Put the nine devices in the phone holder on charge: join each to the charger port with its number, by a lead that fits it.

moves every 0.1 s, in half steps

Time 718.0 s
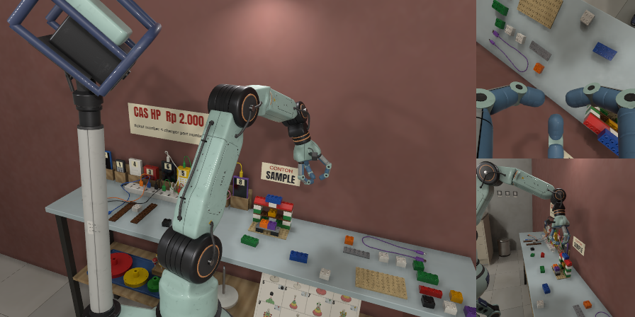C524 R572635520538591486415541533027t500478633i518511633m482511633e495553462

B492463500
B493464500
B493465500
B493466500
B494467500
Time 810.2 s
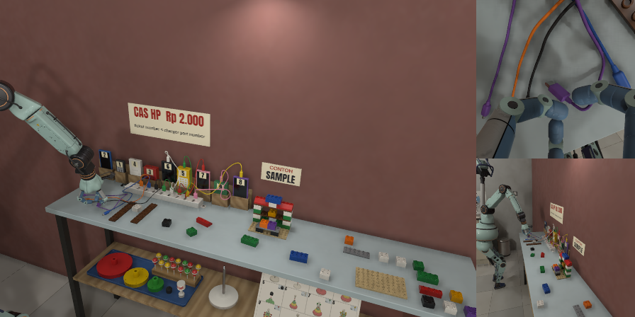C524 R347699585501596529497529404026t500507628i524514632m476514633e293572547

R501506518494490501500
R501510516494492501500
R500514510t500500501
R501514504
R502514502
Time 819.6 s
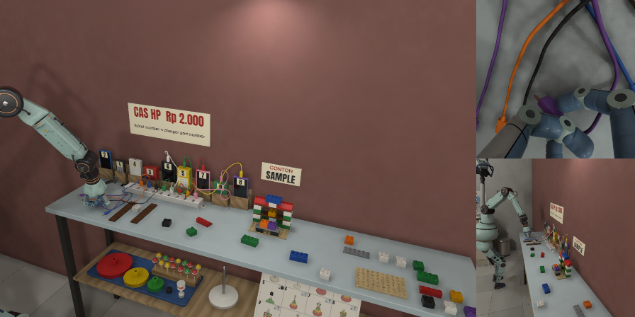C524 R349706588500597526499526403016t500526598i511504628m489504629e297579550

hold
hold
R500486502500496500500
R500472502500490500500t500504500
R497458504500482500500t500506499
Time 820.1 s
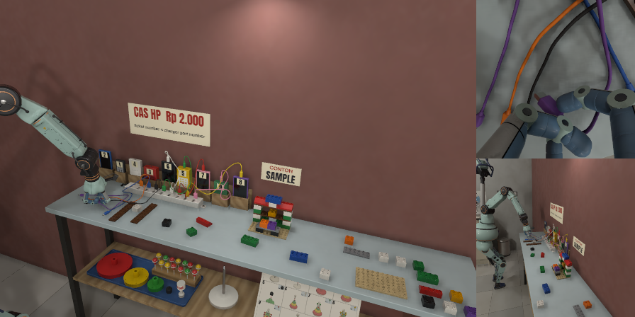C524 R349702588499597526504526403016t500526599i511504628m490504628e296577550

R495444505500472500500t500506501
R494428511500456500500t500505501
R491416517500440500500t500500499
R490416521498430500500t500496503
R490422523498430502500
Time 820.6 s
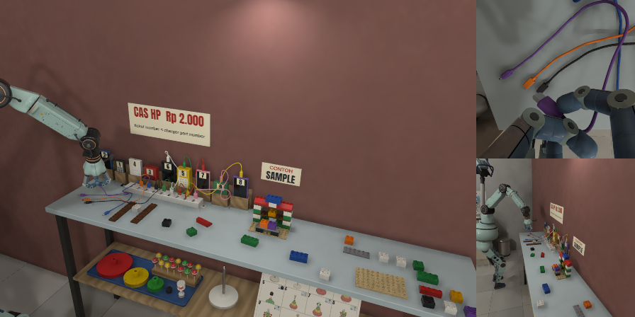C524 R346682592488597522550525417018t500529598i510504628m490504628e290571548

R488428520498428502500
R487432518500428502500t500497501
R485432516500428502500t500496502
R483434513500430500500t500496503
R483436513500430500500t500496502
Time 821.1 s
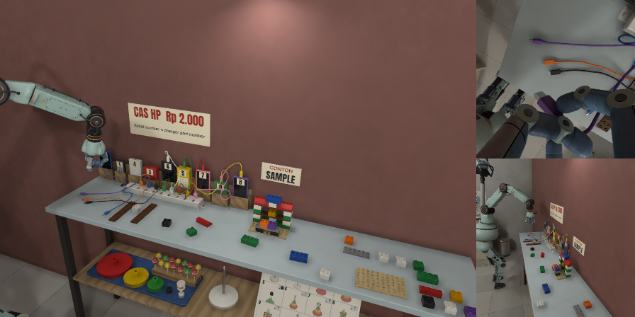C524 R342663596477597509591525467016t500525599i510504628m490503628e287569550

R483440513498428502500t500498502
R483442513498428502500t500500501
R483442513500428502500
R482442511500428502500
R482444509498430500500
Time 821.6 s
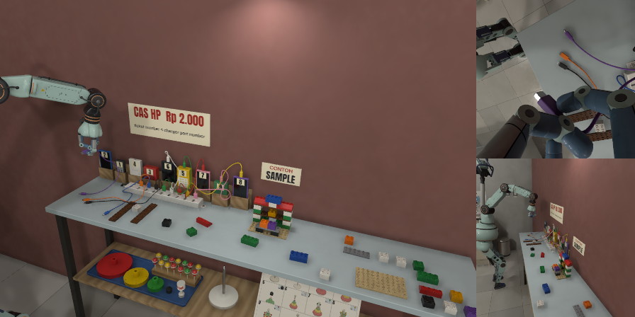C524 R338647599476597492592526531016t500526598i511504628m489504629e284569553

R480444510498428500500t500501498
R480446510498428500500t500501496
R482448511500428502500t500501495
R482452509500430502500t500501498
R480452509498428500500t500501503
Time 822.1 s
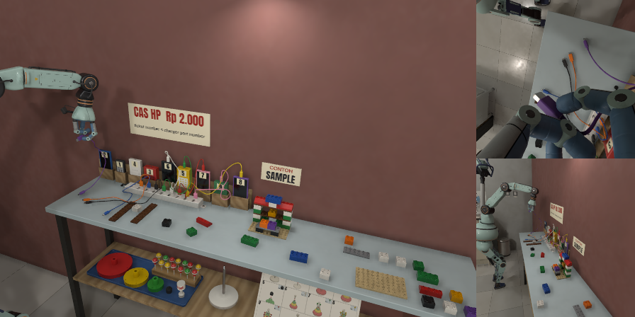C524 R333633601486597478552526581016t500527594i510504628m490503628e278567556

R480450510498428500500t500501505
R480452510498428500500
R482452509500428500500
R482454509500428500500t500498501
R482454509498430500500t500496503
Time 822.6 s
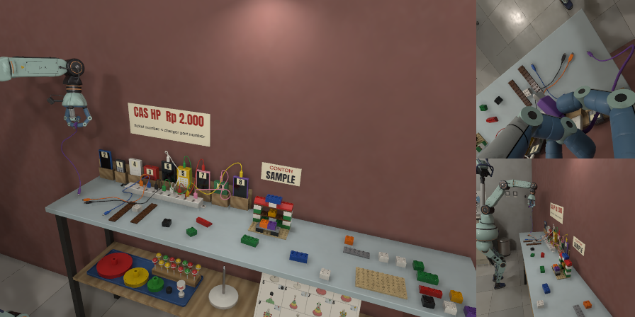C524 R328620604504597474489526596017t500527597i510504628m490503628e269561555

R482454509498430500500
R484454507498430500500t500496503
R483452503498428500500t500496502
R482450499500428500500t500497501
R478450496500428500500
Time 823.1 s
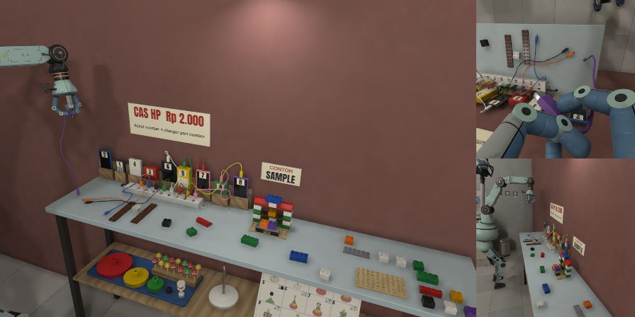C524 R324607605519596482431526568014t500523597i510504628m490503628e260554549

R479452494500428500500
R481456492498430500500t500506502
R481460490498428500500t500506501
R482466487500430500500t500506501
R481470482500430500500t500504499
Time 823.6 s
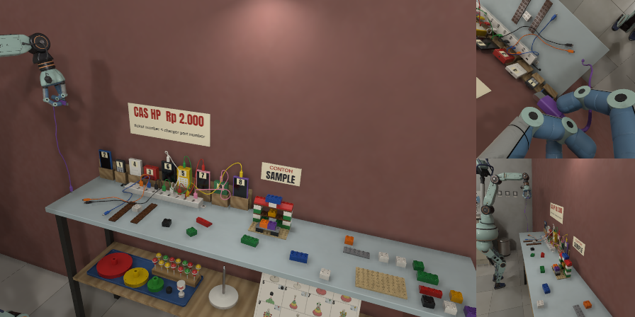C524 R319596603526596497404527510018t500529597i510504628m490503628e250547538

R482478478500434500500t500500497
R484484477500442502500t500497502
R486488477498454500500
R490490480500464500500
R490494486500474500500t500499501
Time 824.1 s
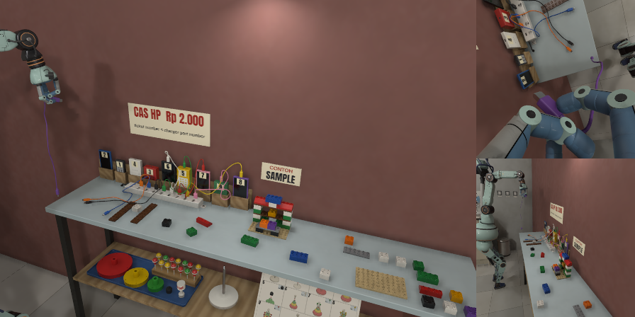C524 R315592597525597509409526467017t500528598i510504628m490503628e243543528

R494498489500480500500t500498501
hold
Rt500498502
R500500500
Rt500498500
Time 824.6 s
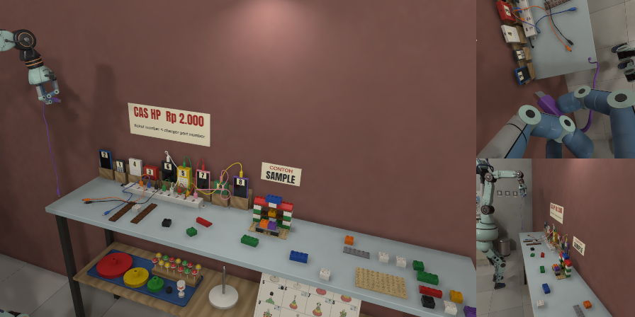C524 R315592596524596510412526461016t500526597i510504628m490503628e241542526

hold
R500500500500498500500
Rt500501499
Rt500502499
Rt500503499
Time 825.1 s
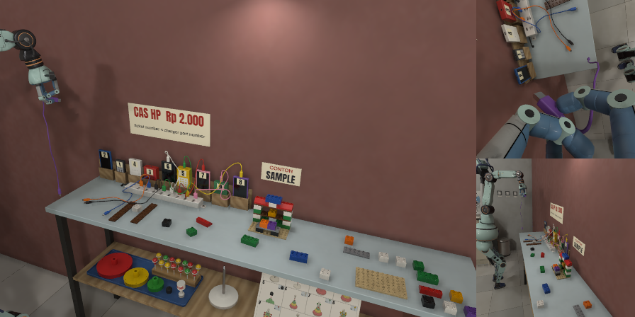C524 R315592596524596511412526461016t500526595i510504628m490503628e241542526

Rt500503501
Rt500501503
Rt500500504
hold
hold
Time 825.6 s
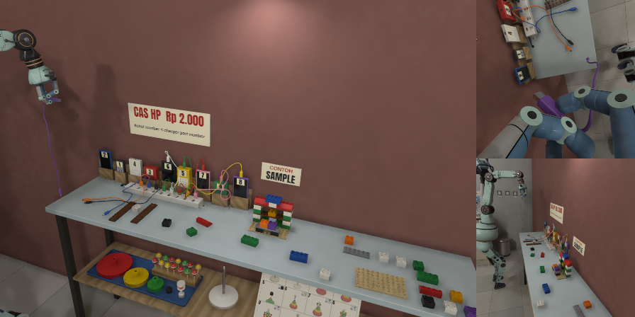C524 R315592596524596511412526461017t500528598i510504628m490503628e241542526

Rt500498500
Rt500496503
Rt500496503
Rt500496503
Rt500496502
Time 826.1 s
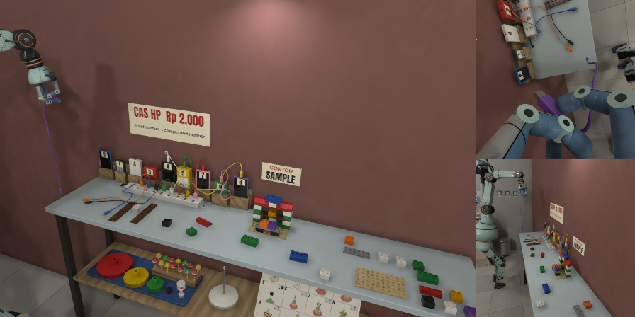C524 R315592596524596511412526461015t500525597i510504628m490503628e241542526

Rt500497500
hold
hold
Rt500506501
hold
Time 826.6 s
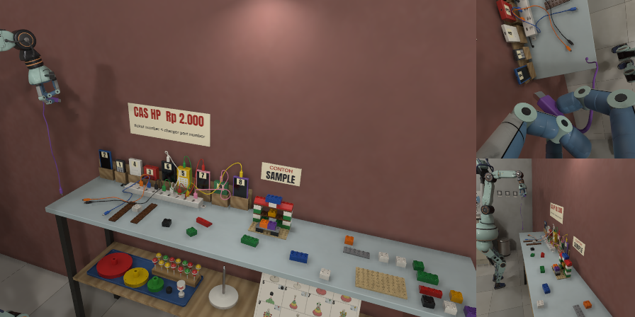C524 R315592596524596511412526461016t500525597i510504628m490503628e241542526

Rt500506501
Rt500504499
Rt500500497
Rt500497501
Rt500497502
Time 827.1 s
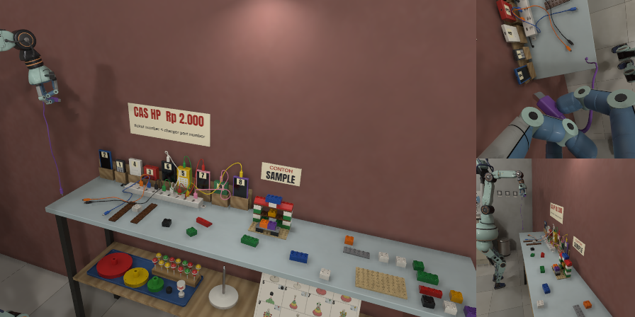C524 R315592596524596511412526461017t500528596i510504628m490503628e241542526

hold
Rt500499502
Rt500498502
R498504502
R495508503t500498503
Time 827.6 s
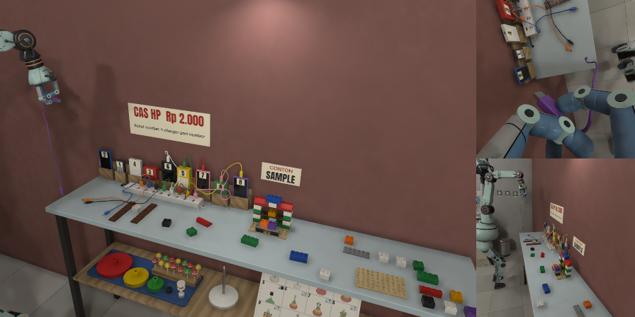C524 R314593597524596511412526461016t500526597i510504628m490503628e241542526

R493512505
R493516505t500500499
R493516505t500500497
R491516506
R491518506t500499499
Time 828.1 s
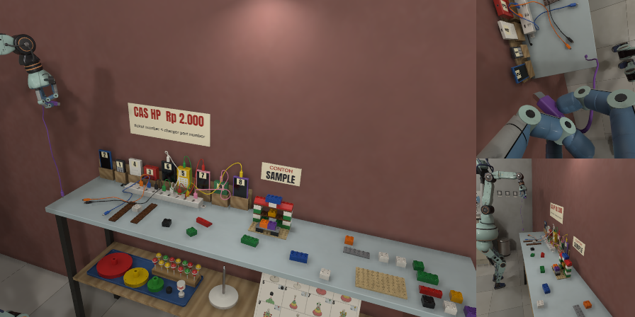C524 R312597598524596511412526461016t500526595i510504628m490503628e240542526

R491518506
R493516507t500500502
R493516505
R493518505
R493518507
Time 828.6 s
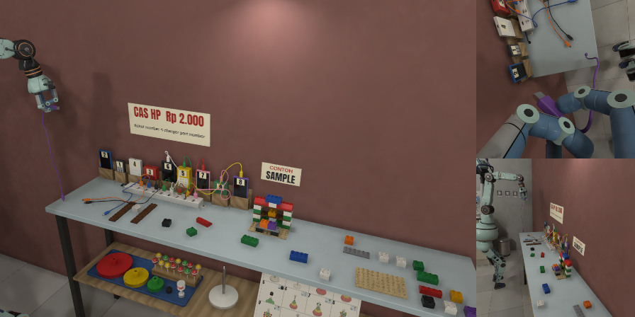C524 R310602600524596511412526461016t500526597i510504628m490503628e240542525

R496530509
R503544517
R511554528500502500500t500500501
R517560540500506500500t500499500
R523562551500512500500
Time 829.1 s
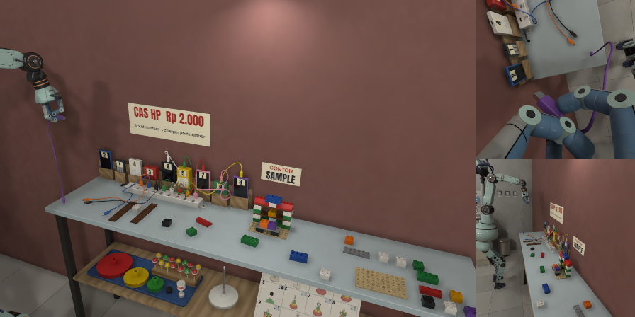C524 R312615607524597509411526463016t500526595i510504628m490503628e244544531

R530562558500520500500t500498500
R532566557502526500500t500498500
R535568555502530500500t500499501
R538568548500532500500
R541570542500534498500
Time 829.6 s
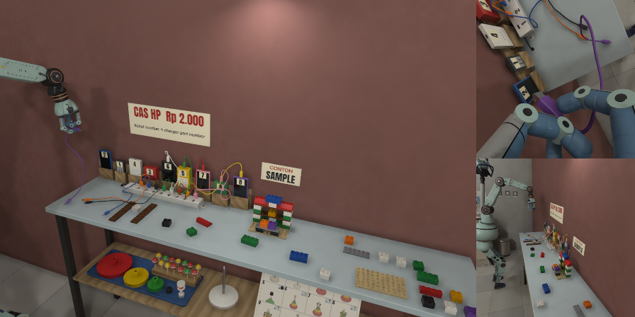C524 R322633621525597502404525488015t500524596i510504628m490503628e256552548

R546572535502536498500
R550572528502538498500t500503504
R550574515502544500500t500504504
R550576505502550500500t500503502
R552576495500552498500t500500499
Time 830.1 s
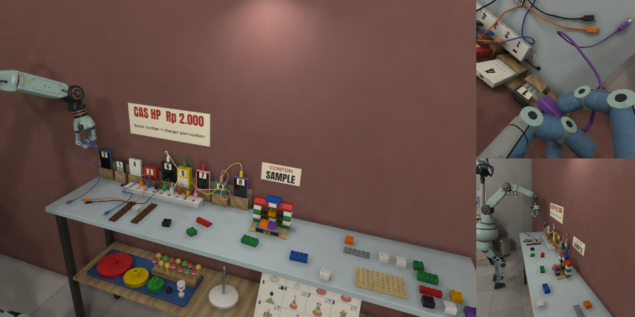C524 R335654626524597492408526528017t500528598i510504628m490503628e268566563

R555574490500554498500t500498500
R555570486500558498500t500496503
R554570482502564500500
R549568477502566500500
R540562469500568500500t500502501
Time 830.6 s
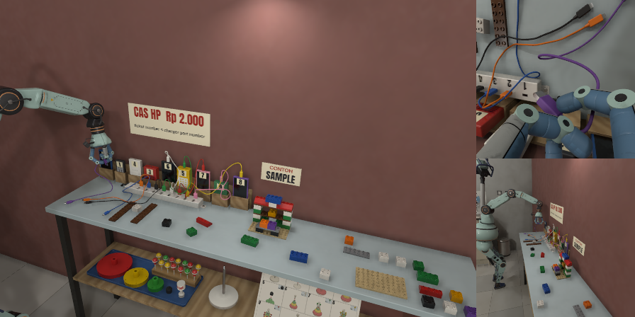C524 R349673620516597480439526575015t500525598i510504628m490503628e282583571

R530556459498570502500t500503500
R521550451499568504500t500504500
R517550442499570504500t500503501
R510552437499572506500t500501502
R503554431498570510500t500497502
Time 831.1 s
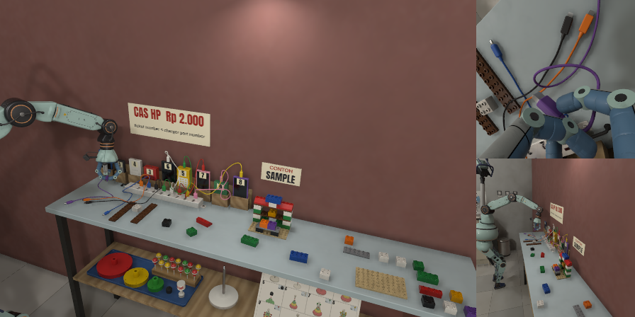C524 R353687605496596474497526596018t500530598i510504628m490503628e293594569

R497552430500568510500
R491552425500564510500
R485550426502556513500
R481546436504542511500
R482542446504530509500
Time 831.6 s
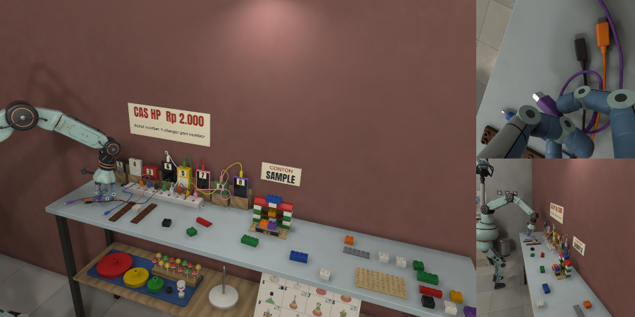C524 R349700587475595482542527587016t500527598i510504628m490503628e301594560

R483534458503518507500
R485528469503510505500
R490520478502506502500t500501501
R491514482502504502500t500501500
Rt500499498
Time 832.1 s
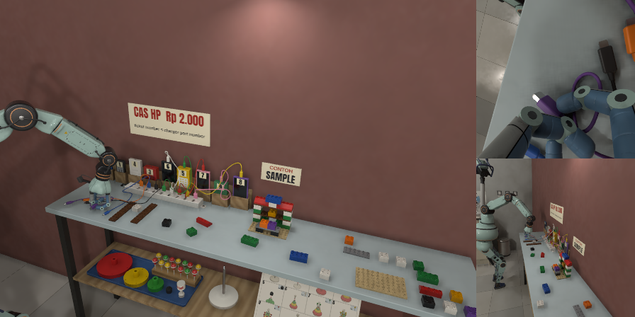C524 R345706580470595487548527583017t500528598i510504628m490503628e303593556

R498502498t500497502
R500500500t500496503
Rt500496503
Rt500491515i501502505m499503505
Rt500454536i512509506m488510505
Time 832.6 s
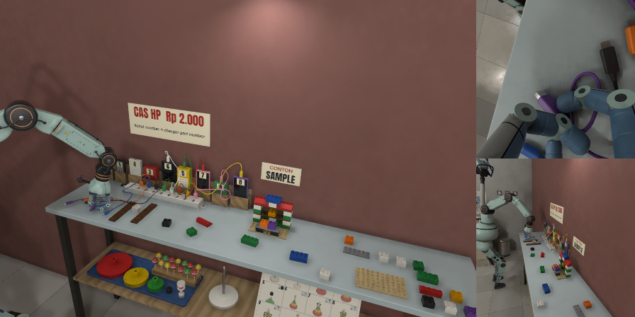C524 R345706580470595487548527584014t500521604i511505630m489504631e303593556

Rt500437534i514511505m486512505
Rt500447523i511508502m485512503
Rt500478505i504503500m488509502
Rt500504499i499499499m490508502
Rt500510498
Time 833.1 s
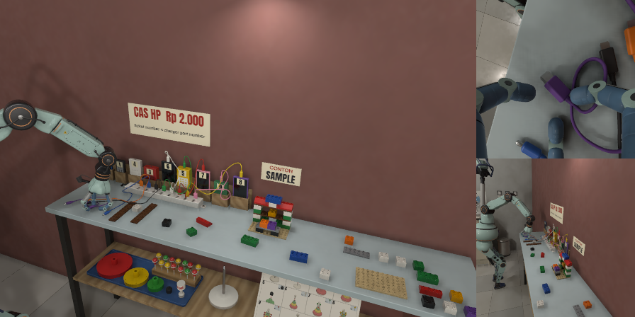C524 R345706580471595487548526584038t500470634i522513633m478513631e303592556

Rt500508498m493505503
Rm494505504
Rm494504505
Rm495504505
hold
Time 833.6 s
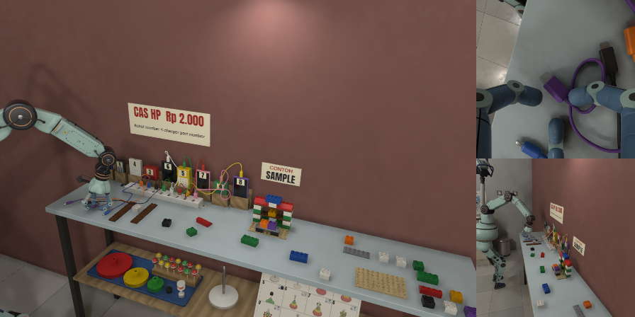C524 R345706580471595487548526584034t500476632i521512633m478514632e303592556

Rm495503505
Rm495503505
hold
R500498500m495503505
R498488500
R500478502494492499500m496502504
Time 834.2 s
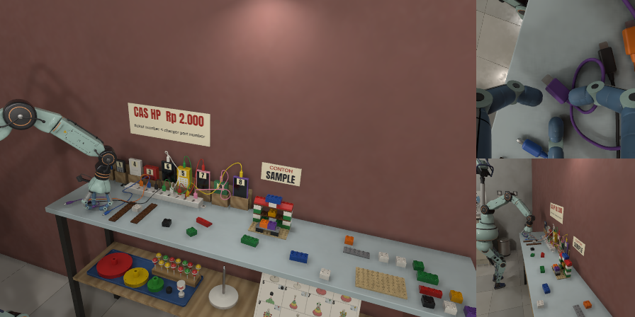C524 R345704580471595487548527584036t500476632i521512633m475515636e303591556

R503472505489484494500m501499500
R503470507487478492500m504497497
R501470504487478492500m505497496
R501472504487480492500
R501476504487480492500
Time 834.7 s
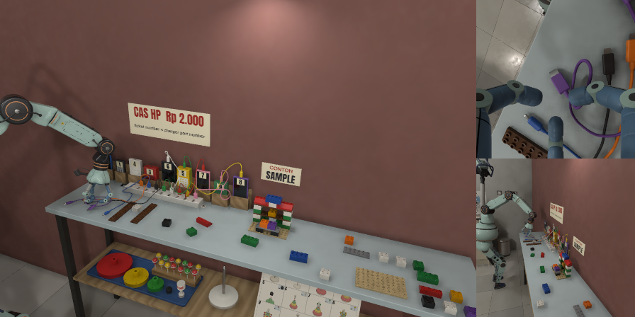C524 R346697580481594473535533588033t500476632i521512633m478513634e298588559

R501478504487482492500
R501478504489484492500
R502486502493488495500
hold
hold
